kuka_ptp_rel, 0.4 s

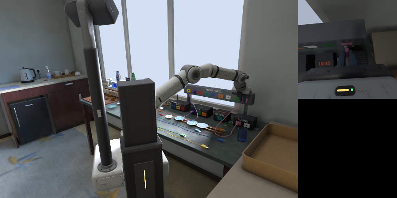R joints 80 56 49 16 46 -30, 246 -809 180, 27 -45 -85, -85 -53 0, 12. Torso joints 430. Base. Camera -815 88 615, 93 -19 -30, -22 -97 -6

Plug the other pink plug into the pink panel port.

PTP_REL {A1 -0.46, A2 3.82, A3 -7.21, A4 -1.01, A5 2.91, A6 2.13}
GRIP(0.1)
